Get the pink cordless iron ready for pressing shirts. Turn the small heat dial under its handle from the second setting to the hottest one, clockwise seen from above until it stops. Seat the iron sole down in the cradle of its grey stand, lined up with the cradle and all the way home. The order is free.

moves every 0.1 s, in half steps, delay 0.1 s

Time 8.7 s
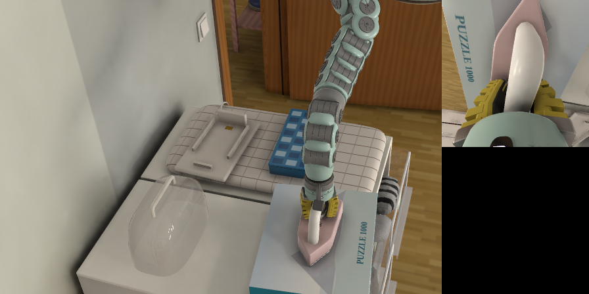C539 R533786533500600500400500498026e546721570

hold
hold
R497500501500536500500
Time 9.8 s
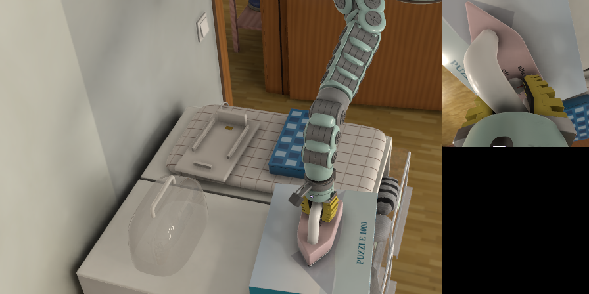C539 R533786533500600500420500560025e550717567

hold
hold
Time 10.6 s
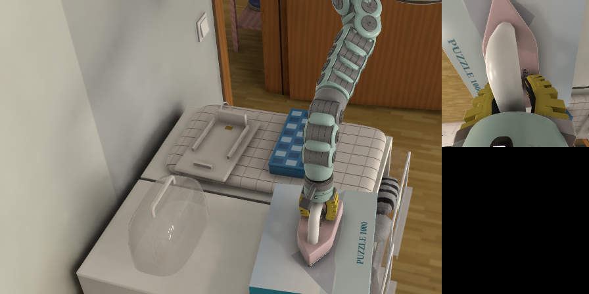C539 R533786533500600500403500524033e547721570

R500500500498476499500
hold
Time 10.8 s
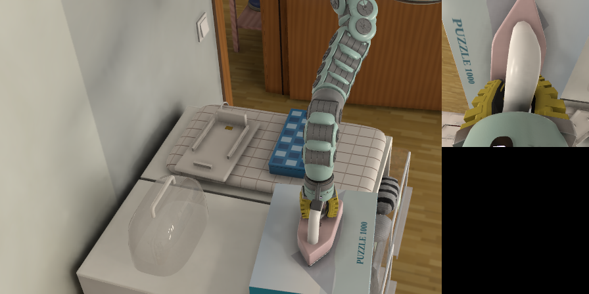C539 R533786533500600500400500500033e545723571

R500500500500500500485
hold
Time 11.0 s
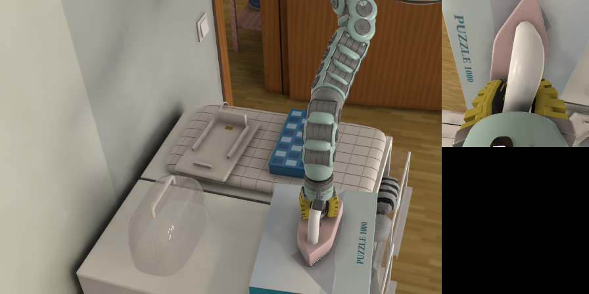C539 R533786533500600500400500498033e545723571

R500500500
hold
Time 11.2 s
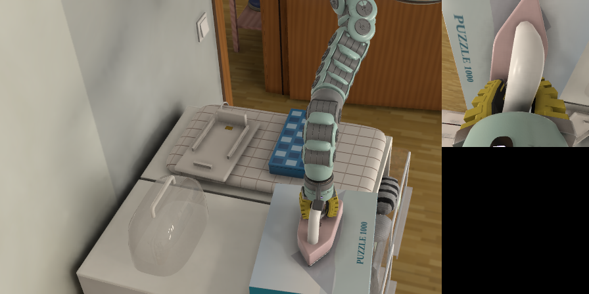C539 R533786533500600500400500498033e545723571

hold
hold
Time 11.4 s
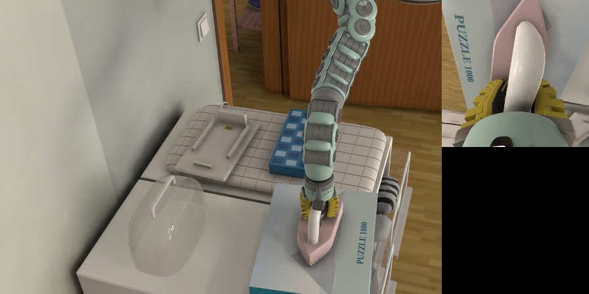C539 R533786533500600500400500498027e545723571

R498502499500502500500
R498502499500528500500e510488492
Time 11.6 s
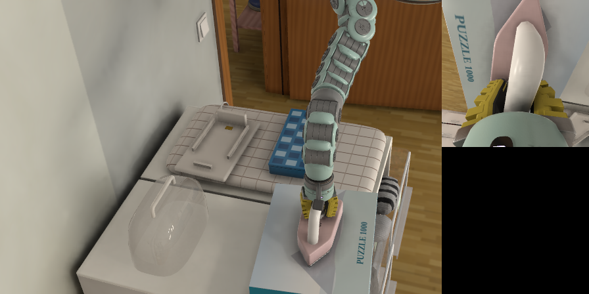C539 R533786533500600500400500498025e545723571

R498502499500562500500
R498500499500586500500
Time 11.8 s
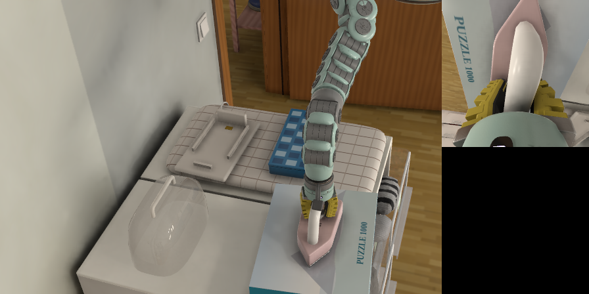C539 R533786533500600500400500504025e545722571

R497500501500590500500e521476483
R497500501500566500500
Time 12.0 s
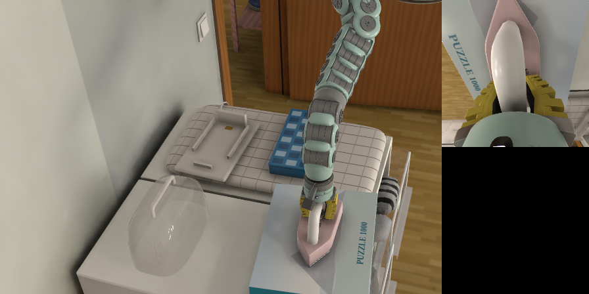C539 R533786533500600500405500533025e548719569

R497500501500536500510
R497500501500512500509
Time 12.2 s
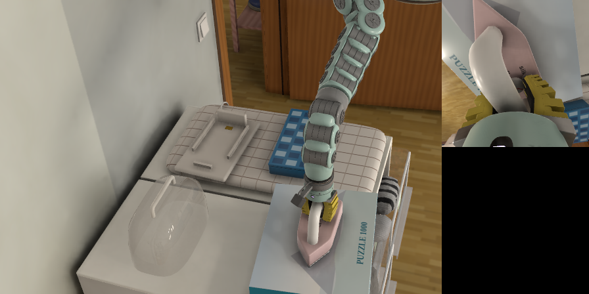C539 R533786533500600500417500556025e549717568

hold
hold
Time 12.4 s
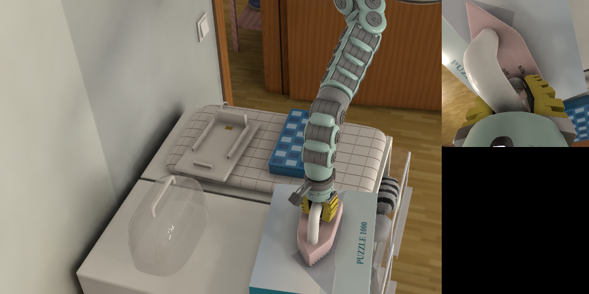C539 R533786533500600500420501560025e550717567

hold
hold
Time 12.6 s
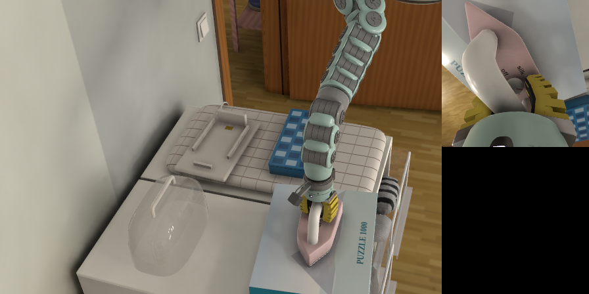C539 R533786533500600500420500560034e550717567

R500500500500498500500
R500500500502470501500
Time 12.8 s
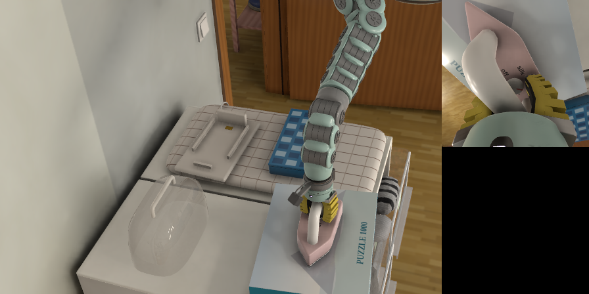C539 R533786533500600500420500560033e550717567

R500502500502432501500e482524517
R502502501500412500500
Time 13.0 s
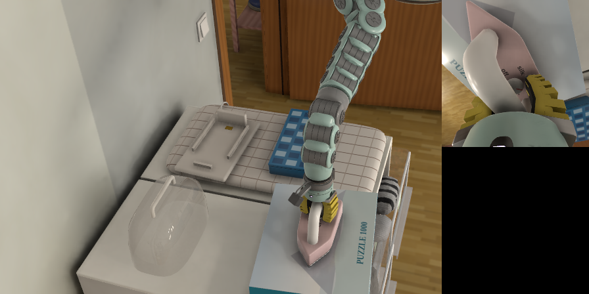C539 R533786533500600500416500555033e549718568

R502502501500412500500
R500500500500436500500
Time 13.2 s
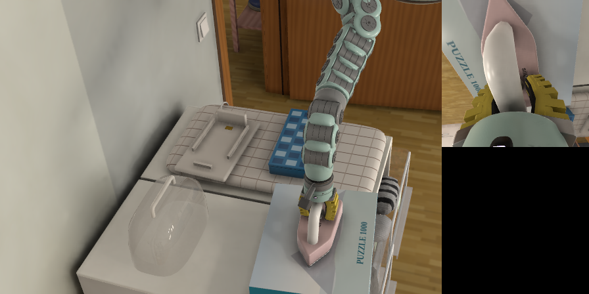C539 R533786533500600500404500527033e547721570

hold
hold
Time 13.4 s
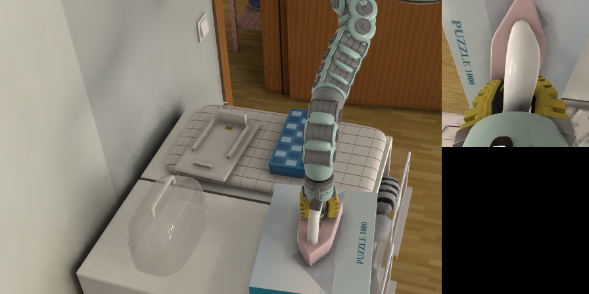C539 R533786533500600500400500501033e545723571

R500500500500500500485
hold
